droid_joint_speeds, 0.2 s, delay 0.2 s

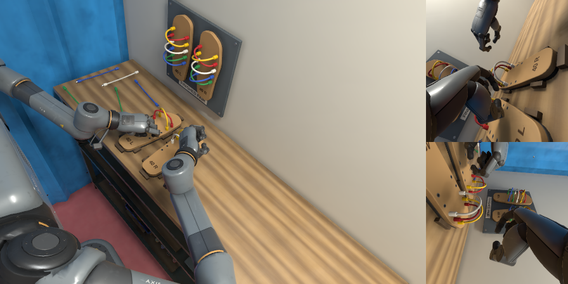R joints 58 69 -83 122 -30 -34 54, 581 -45 137, 87 -2 -50, 20 93 31, 8, tips 17 29 108, 25 64 109, 6 44 75, -13 40 67. L joints 16 75 -57 136 -23 -41 65, 487 131 56, 57 3 -82, -66 61 -43, 8, tips 17 -29 108, 25 -64 109, 6 -44 75, -13 -40 67. Torso joints 618. Base. Camera 166 -424 779, 51 42 -75, 75 -65 15

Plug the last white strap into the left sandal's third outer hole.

[0.00, 0.00, 0.00, 0.00, 0.00, 0.00, 0.00, 0.91, 0.000, 0.000, 0.000, 0.000, 0.000, 0.000, 0.000, 0.000, 0.000, 0.000, 0.000, 0.000, -0.78, 0.72, 0.88, -0.06, 0.59, 0.22, 1.28, 0.91, 0.000, 0.000, 0.000, 0.000, 0.000, 0.000, 0.000, 0.000, 0.000, 0.000, 0.000, 0.000, 0.000, 0.000, 0.000, 0.00]
